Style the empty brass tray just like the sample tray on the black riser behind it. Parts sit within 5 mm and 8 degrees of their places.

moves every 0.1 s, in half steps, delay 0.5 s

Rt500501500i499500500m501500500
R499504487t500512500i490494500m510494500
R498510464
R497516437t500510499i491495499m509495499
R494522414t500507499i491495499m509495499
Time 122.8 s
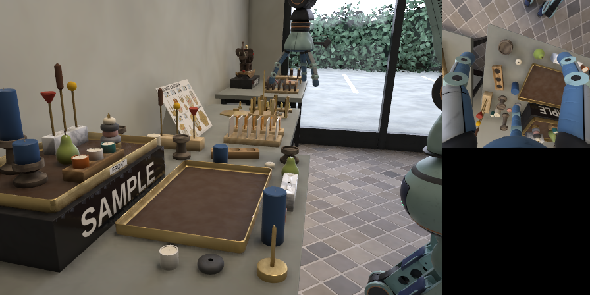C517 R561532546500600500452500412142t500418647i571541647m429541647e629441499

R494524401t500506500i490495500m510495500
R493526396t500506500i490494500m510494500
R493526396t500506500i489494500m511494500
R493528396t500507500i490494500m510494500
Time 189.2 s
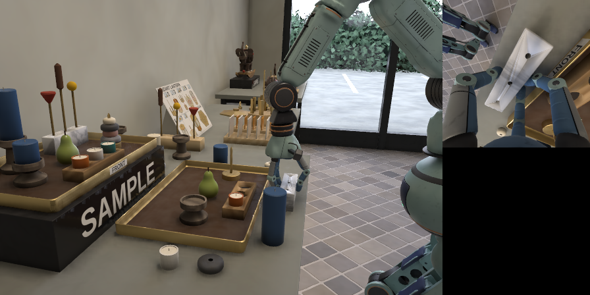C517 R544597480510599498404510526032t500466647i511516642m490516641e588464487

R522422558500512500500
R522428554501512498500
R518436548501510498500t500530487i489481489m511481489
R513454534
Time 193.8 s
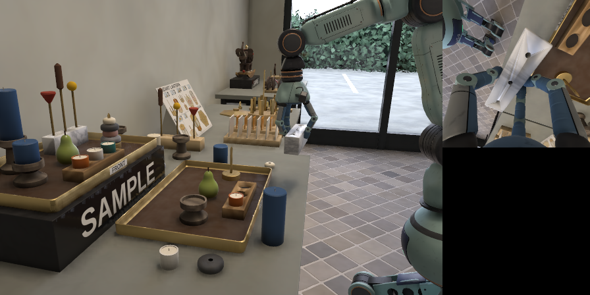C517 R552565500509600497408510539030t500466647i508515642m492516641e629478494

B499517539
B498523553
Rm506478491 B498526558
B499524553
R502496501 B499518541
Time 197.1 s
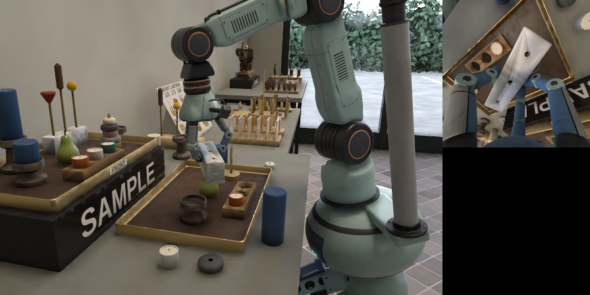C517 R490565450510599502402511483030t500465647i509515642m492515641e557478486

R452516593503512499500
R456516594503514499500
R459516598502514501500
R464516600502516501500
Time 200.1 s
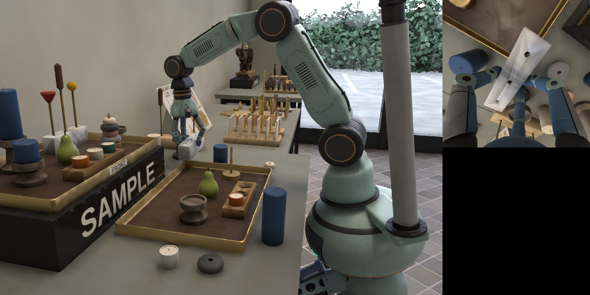C517 R472583541510600498404510527030t500465647i509514642m492514642e537488505

R503544464
R502540486
R501528498
R499516502
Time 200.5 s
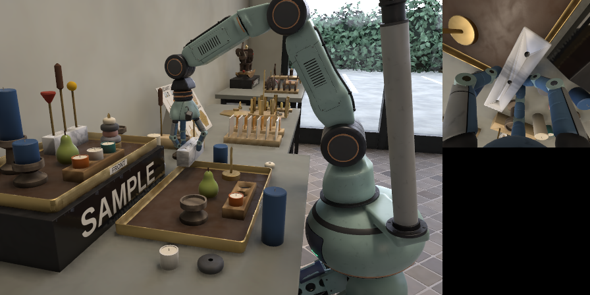C517 R473583523507600498404507527030t500465647i509514642m492514641e543484498

R500506500
hold
hold
R502502501t500518495i497493498m503492497
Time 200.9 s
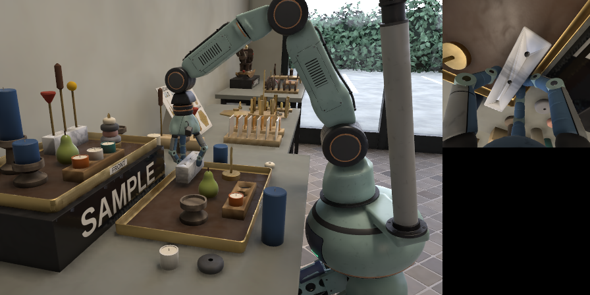C517 R473592513506600497404507528030t500464647i509514642m492514642e542484496

Rt500499500i499500500m500499500
Rt500498500i502501500m498501500
Rt500495500i504501500m496501500
Rt500490499i518506502m483506502
Rt500488500i527508504m473508504
Rt500496500i527506503m472506504
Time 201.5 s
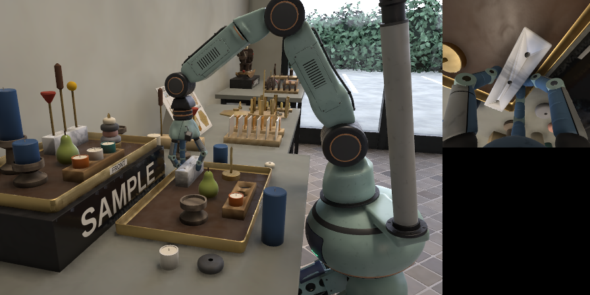C517 R473595513506600497404507528030t500465647i509515642m492515642e540485497

Rt500503500i514502502m485502502
Ri504499501m495499501
hold
hold
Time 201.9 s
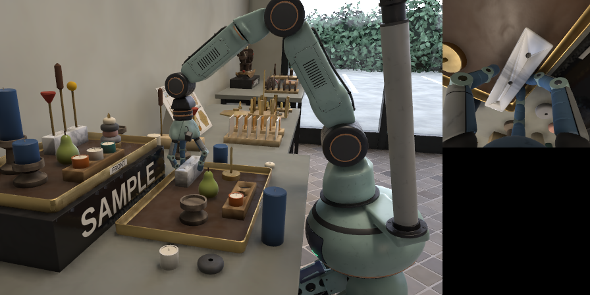C517 R473595514506600497404507528048t500457647i518519644m482519643e540485497

hold
hold
R500476500
R501452503
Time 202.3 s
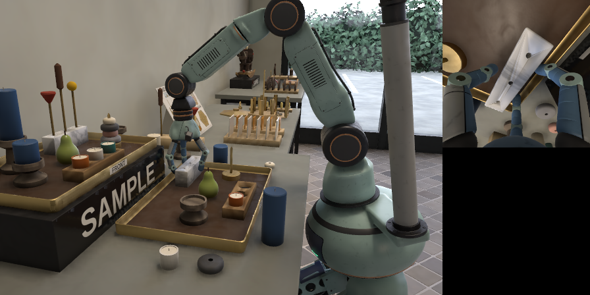C517 R473595514506600497404507528070t500457647i537522647m463522646e540485497

R505430513500498500500
R509422530500496500500
R514444557502484501500
R517470580501472503500
R517494584501464503500
R518506578502462501500
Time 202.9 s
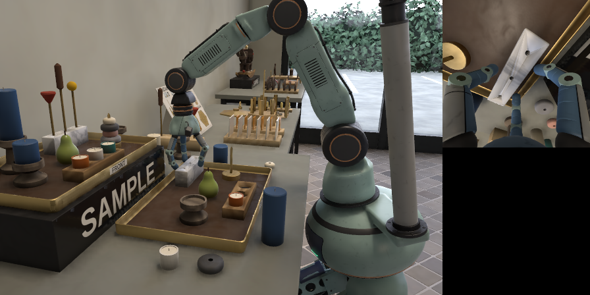C517 R473590514506600497404507528069t500457647i537522647m463522647e543484496

R518512569502464501500
R513512565502464501500
R501514562501464503500
R485516553501464503500
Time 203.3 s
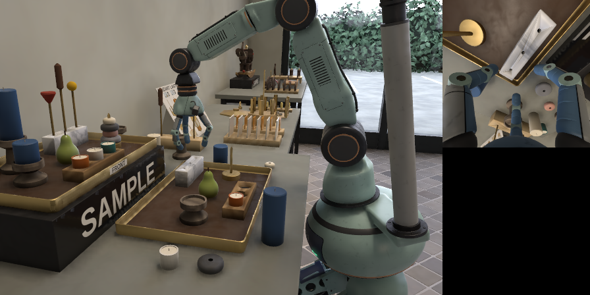C517 R476578525505600498402505517069t500457647i537522647m463522647e548482497

R464516528501464503500
R446516502502462501500
R438514488501464503500
R436512482501464503500
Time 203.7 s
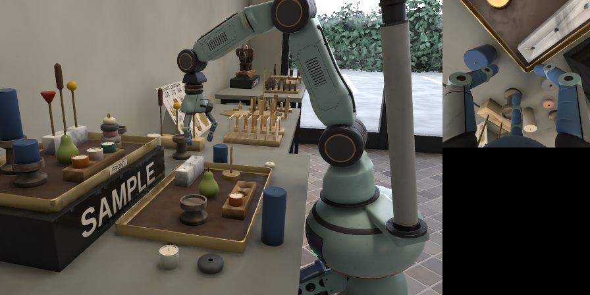C517 R480580541504600499401504489069t500457647i537522647m463522647e546483501

R432512481501464503500
R428516479500464504500
R424524479498464504500
R427530481499470502500
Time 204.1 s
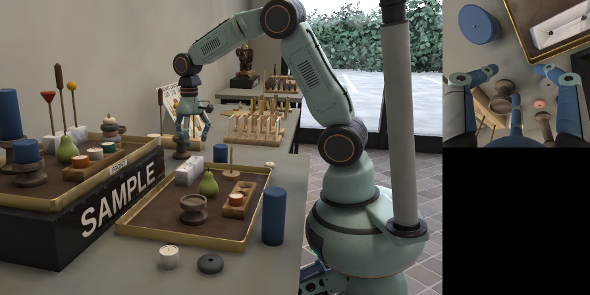C517 R472583547503600500408503462069t500457647i537522647m463522647e539487506

R447536485499482502500
R471536491
R489522495499498502500
R496506498
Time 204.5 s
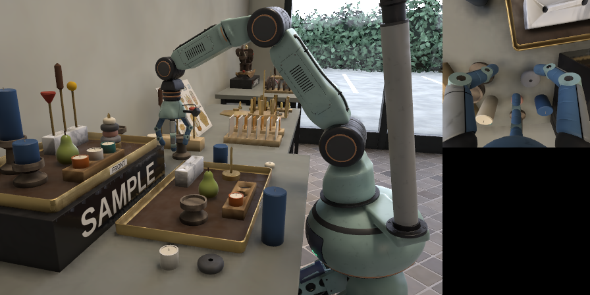C517 R458586543501600501421501438069t500457647i537522647m463522647e530493507

hold
hold
hold
hold
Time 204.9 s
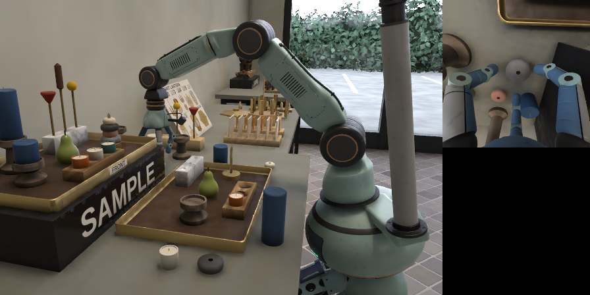C517 R446593540501600500431501427069t500457647i537522647m463522647e521501509

hold
R501520498
R501540498503502499500
R501542498
R500532500500500500500
R500516500
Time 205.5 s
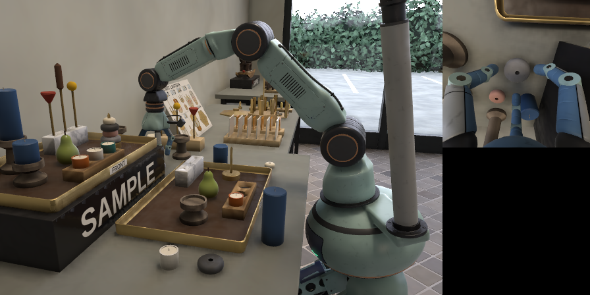C517 R446594540500600500432500427069t500457647i537522647m463522647e521501509

hold
hold
hold
Rt500505500i496497500m504497500
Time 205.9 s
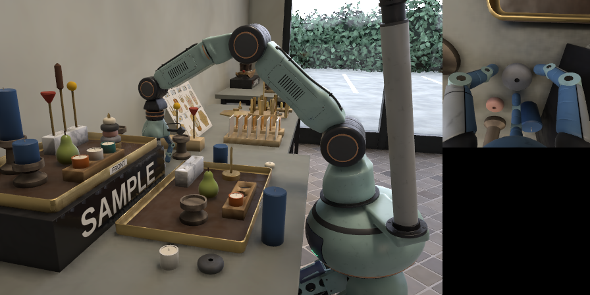C517 R446601540501600501431501428069t500457647i537522647m463522647e519503509

hold
Rt500505500i496497500m504497500
Rt500505500i495497500m504498500
Rt500505500i495497500m505498500
Rt500505500i495497500m505498500
Rt500505500i499500500m501500500
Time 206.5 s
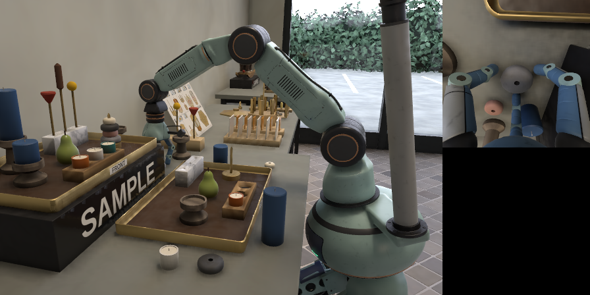C517 R446602540500600501431501427068t500458647i536521647m464521647e519503509

Rt500502499i497498499m503499499
Rt500506498i491495497m508495497
Rt500509497i485492495m514491496
Rt500511496i484491494m515491495
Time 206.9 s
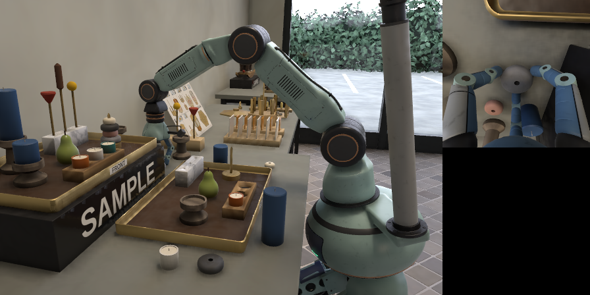C517 R446602540500600501431501427055t500465647i531518647m468518647e519503509

Ri485492495
hold
hold
hold
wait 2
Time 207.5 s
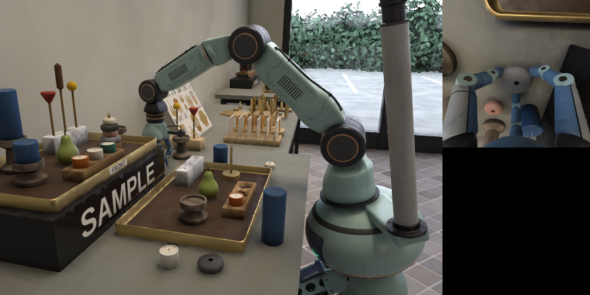C517 R446603540500600501431501427051t500468646i529517646m470517646e519503509

hold
R500478500
R505454498500498500500
R524434491500488500500
R543426482500480500500
R562432475500474500500
R576442468500470500500
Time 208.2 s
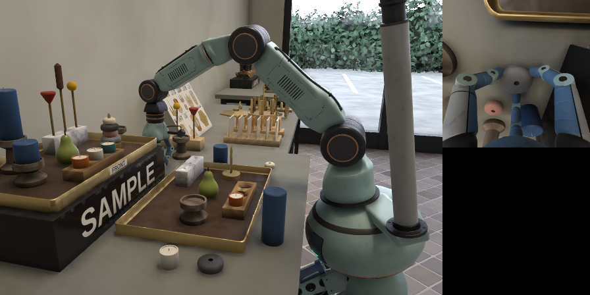C517 R446602540500600501431501427051t500468646i529517646m470517646e519503509

R583454465500468500500t500510497m515493495
R584462463501466498500
R583468465499464497500
R584468463499464497500
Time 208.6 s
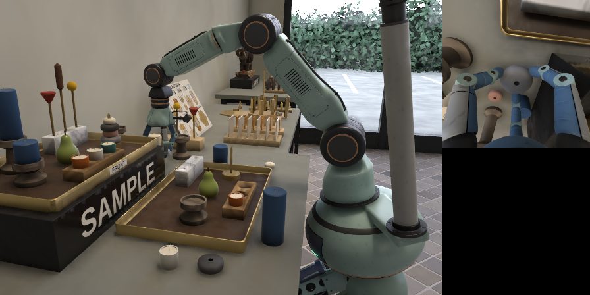C517 R452588537500600501439501421051t500468646i529517646m470517646e526496507

R586468464498466499500
R589466463500466500500
R588468465501468498500
R589470463499470497500
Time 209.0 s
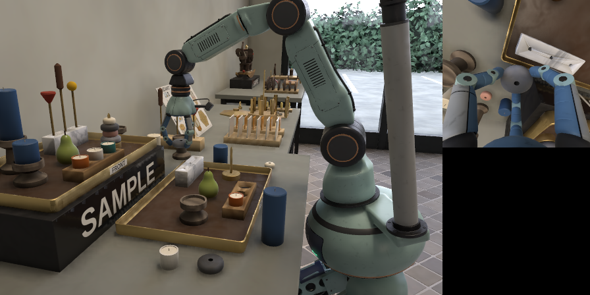C517 R470579529499600501461501408051t500468646i529517646m470517646e543484499

R586478464499474497500
R581490466501480498500
R552512477
R525528489498496499500
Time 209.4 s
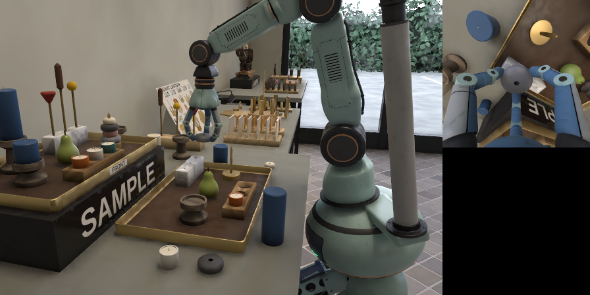C517 R489572522499600501485501401051t500468646i529517646m470517646e562477492

R505522498
R500506500
hold
hold
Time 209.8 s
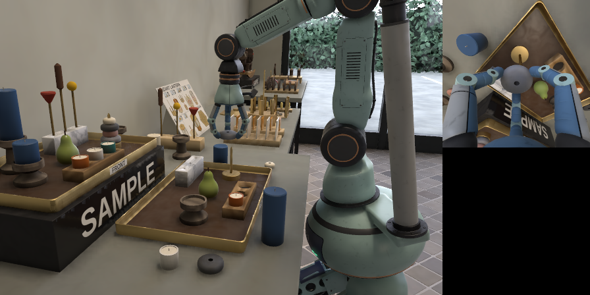C517 R506569514499600501502501400051t500468646i529517646m470517646e581474485

R500500500
hold
hold
R498506504
